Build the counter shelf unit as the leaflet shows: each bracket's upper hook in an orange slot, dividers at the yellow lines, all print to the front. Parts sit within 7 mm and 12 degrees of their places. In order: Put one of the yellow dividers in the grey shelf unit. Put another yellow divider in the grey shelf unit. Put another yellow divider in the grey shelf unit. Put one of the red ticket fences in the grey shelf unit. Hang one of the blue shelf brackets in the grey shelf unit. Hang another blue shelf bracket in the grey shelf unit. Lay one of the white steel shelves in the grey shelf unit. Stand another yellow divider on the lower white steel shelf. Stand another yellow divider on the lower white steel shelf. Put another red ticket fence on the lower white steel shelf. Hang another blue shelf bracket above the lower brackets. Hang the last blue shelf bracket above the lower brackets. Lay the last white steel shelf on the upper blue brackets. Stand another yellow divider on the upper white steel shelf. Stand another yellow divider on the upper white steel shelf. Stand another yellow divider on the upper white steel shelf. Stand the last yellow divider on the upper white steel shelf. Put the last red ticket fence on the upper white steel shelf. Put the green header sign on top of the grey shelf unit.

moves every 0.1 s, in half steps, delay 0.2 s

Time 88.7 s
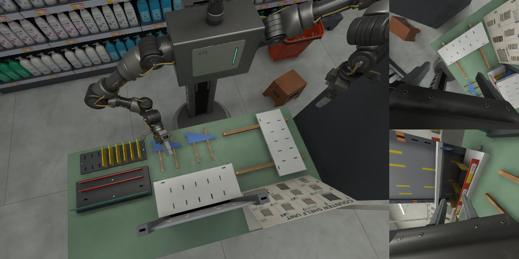C570 R462750307545531416451587507036e375704371 L629675351500600500448500415110e656600407

R421500510511480531500
R420496506511478531500
R422492504511480531500
R424488500514480533500
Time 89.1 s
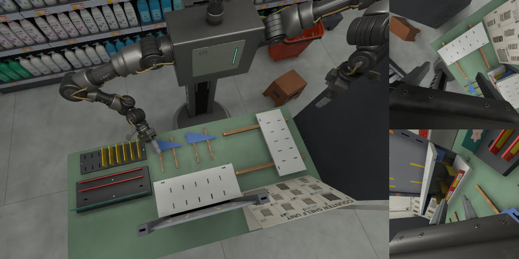C570 R446750310548548426432574504026e365676366 L629675351500600500448500415110e656600407

R432488501514480533500
R438488503512482533500
R446492506511482531500
R453498509512482533500
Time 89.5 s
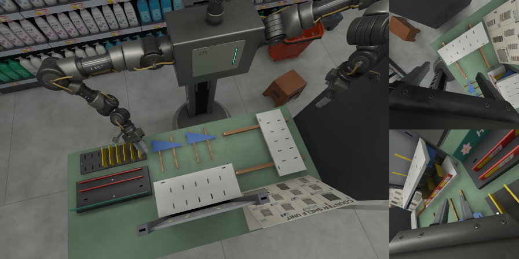C570 R431748310544565438417555499026e364652365 L629675351500600500448500415110e656600407

R459504514514484533500e505454506
R468512520512484533500
R474518523512484533500
R479526528512482535500
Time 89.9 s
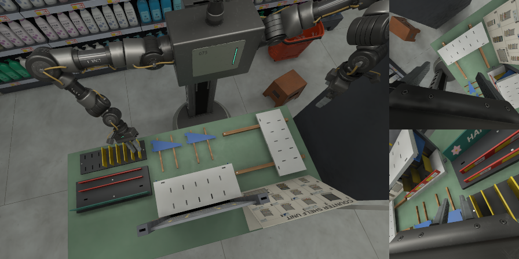C570 R422748313534579449407535492026e365642365 L629675351500600500448500415110e656600407

R481530528512484535500
R485542530512484533500
R489554531511486531500
R491560527509488525500
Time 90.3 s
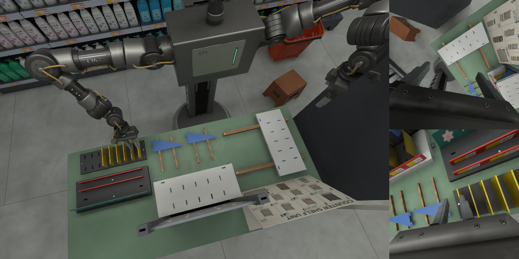C570 R418755319518589459402512483026e365645364 L629675351500600500448500415110e657600407

R496552517506492515500
R499538510
R500518504500500502500
hold
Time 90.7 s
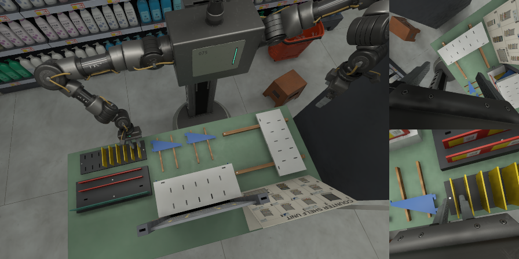C570 R417766323509593464403501477026e364657363 L629675351500600500448500415110e657600407

hold
hold
R500524500
R500548500500500502500
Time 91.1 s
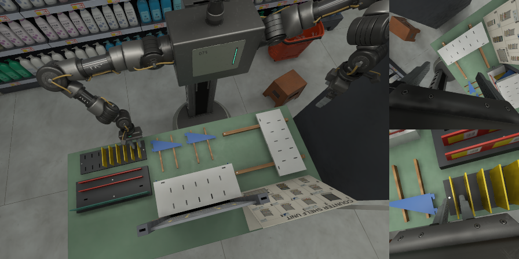C570 R417766323509593463403500477026e364658363 L629675351500600500448500415110e657600407

R500556500
R500546500
R500526500
hold
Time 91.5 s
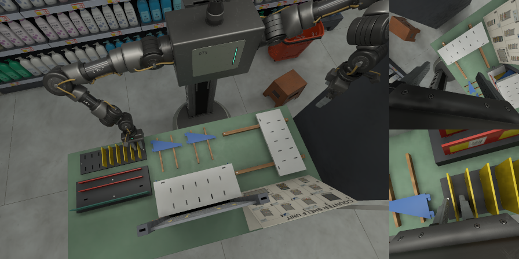C570 R417776323508593464403500477026e365668364 L629675351500600500448500415110e657600407

R500500500
R500500500500500500474
hold
hold
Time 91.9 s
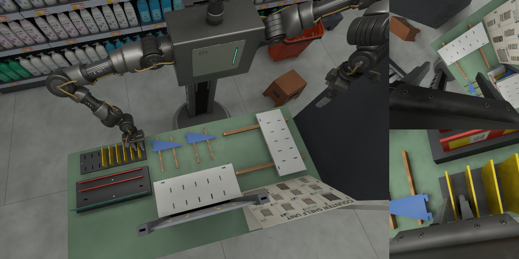C570 R417778323508593464403500477026e365669364 L629675351500600500448500415110e657600407

hold
hold
hold
hold
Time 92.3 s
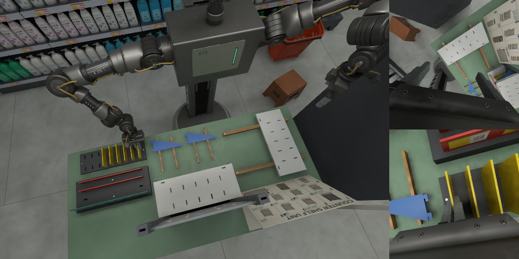C570 R417778323508593464403500477003e365669364 L629675351500600500448500415110e657600407

hold
R502474500
R508446495500498498500
R526426483503496494500
R547420471507494489500
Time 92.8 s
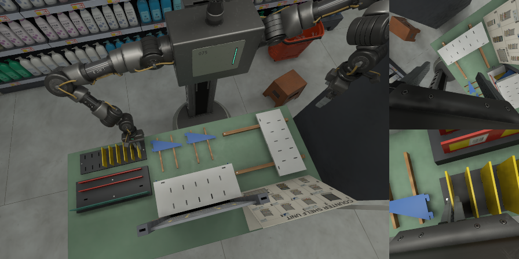C570 R417772322509593463403500476003e365664363 L629675351500600500448500415110e657600407

R560422461509492487500
R570428456508490483500
R576434456508490483500
R580434453508492483500
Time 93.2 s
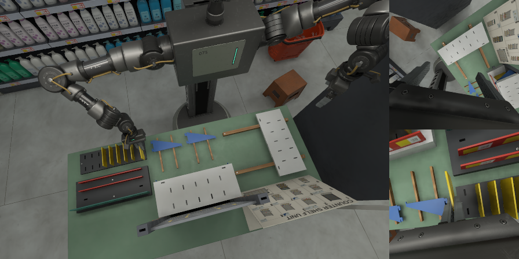C570 R429756315519593469405510471003e365662361 L629675351500600500448500415110e657600407

R581436453508492483500
R582440455508492483500
R586440457506492483500e545552429
R586440459504492485500e546526423
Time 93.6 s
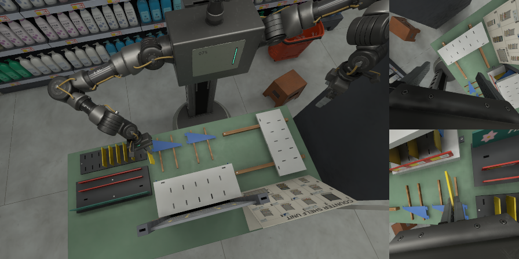C570 R446743306533591476409524467003e370676352 L629675351500600500448500415110e656600407

R586440461502494486500e548504420
R589440462503496488500e546486421
R589440464499498490500e552476420
R589440464497498492500e556468422
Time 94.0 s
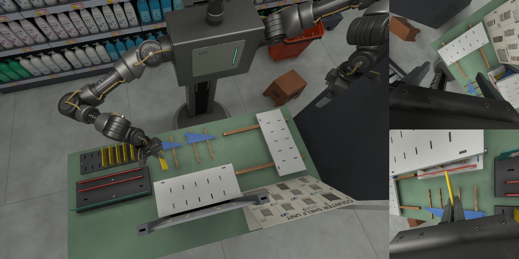C570 R464731298543588480413534464003e380678336 L629675351500600500448500415110e656600407

R591444462496500496500e568460416
R588450460496504500500e577444415
R588456458495506507500e591432414
R587462452493508511500e602422419
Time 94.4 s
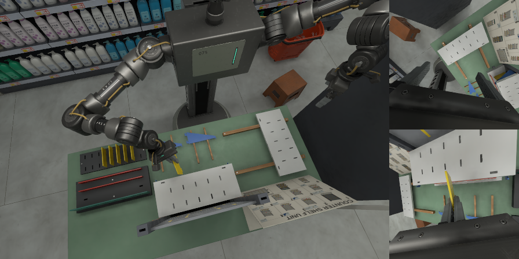C570 R482719290545586478414535463003e394670318 L629675351500600500448500415110e656600407

R587472447492510519500e621412423 Le500498500
R584482443490512523500e636406433
R582494437491514529500e653402445
R576508438491514529500e655414463
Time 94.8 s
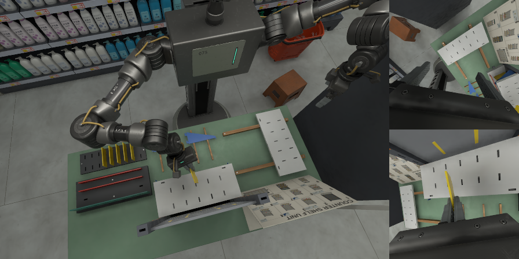C570 R501714279532590471408523468003e419652302 L629675351500600500448500415110e656600407

R563530445491512527500e647436478
R546548457494510523500e622468489
R525552473497506512500e572502492
R509544489498502504500e532518495
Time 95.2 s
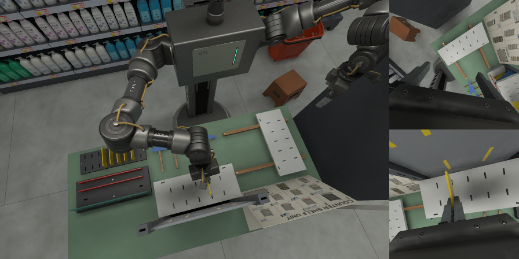C570 R514719267511593464403502476003e448638297 L630675351500600500448500415110e656600407

R498530500
hold
hold
hold
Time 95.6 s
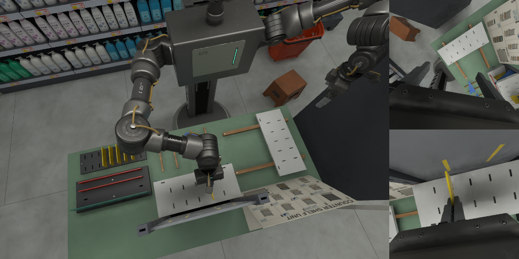C570 R515725265509592463403500477003e452641296 L629675351500600500448500415110e656600407

hold
hold
R502518500
R504538500
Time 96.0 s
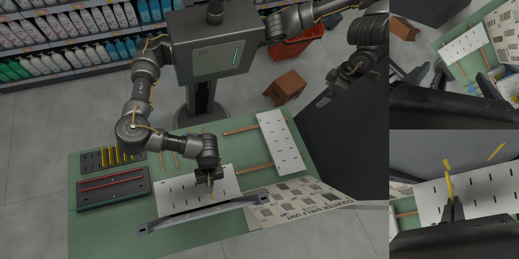C570 R515725266509593463403500477003e452641296 L629675351500600500448500415110e656600407

R506546499
R504538498
R502530500
R500522500
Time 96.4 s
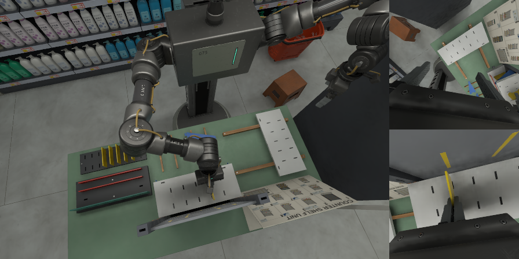C570 R516733265509593463403500477003e454647295 L629675351500600500448500415110e656600407

R500512502
hold
hold
R500502500500500502523
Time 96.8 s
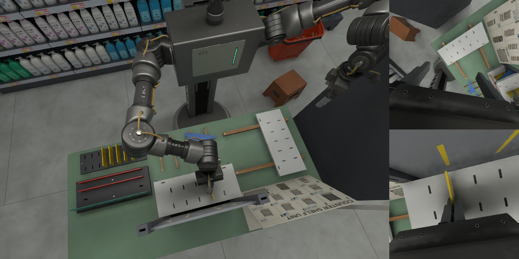C570 R516736265509592463403500477003e454649295 L629675351500600500448500415110e656600407

hold
hold
hold
hold
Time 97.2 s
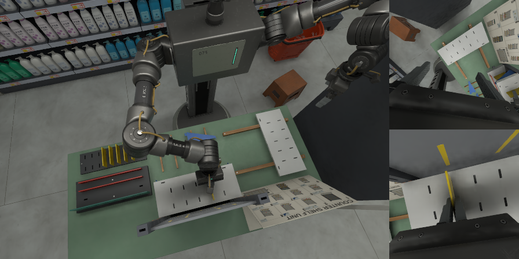C570 R516736265508592463403499477021e455649295 L629675351500600500448500415110e656600407

hold
R500494500
R500470500
R498442500
R490420505e485438510
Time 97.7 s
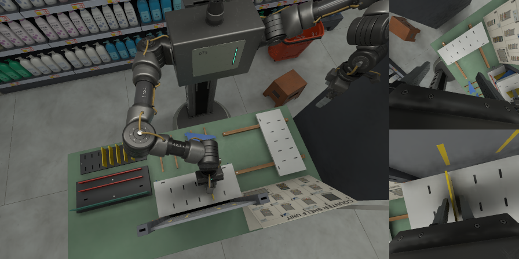C570 R516735265508592463403499477026e454647295 L629675351500600500448500415110e656600407

R477414510e478418516
R448428522e448428520
R417452531502500500500e416452521
R395478535e396480521
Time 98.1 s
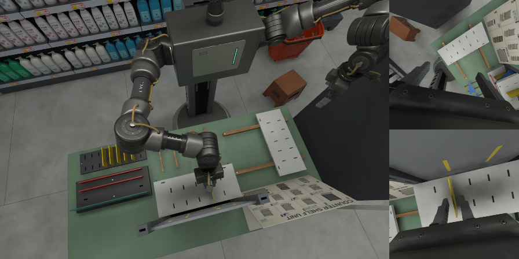C570 R513719267509592462403499477026e448633298 L629675351500600500448500415110e656600407

R389498538
R389512538
R389520536
R391528534
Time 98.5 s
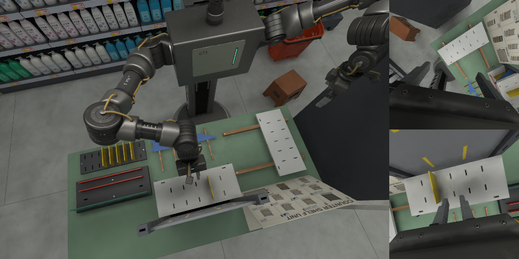C570 R492715274509592463403500477026e426632303 L629675351500600500448500415110e656600407

R395536531
R395544531e397538551
R398548529e400538559
R401550533
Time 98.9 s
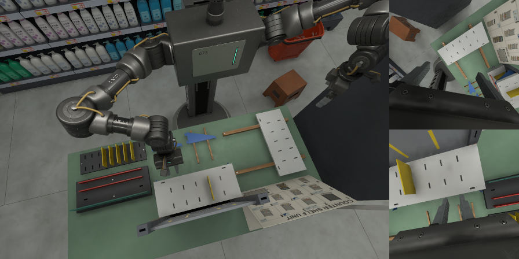C570 R469721281509593463403500477026e404639312 L629675351500600500448500415110e656600407

R405554536
R406554542
R409552548
R411552554
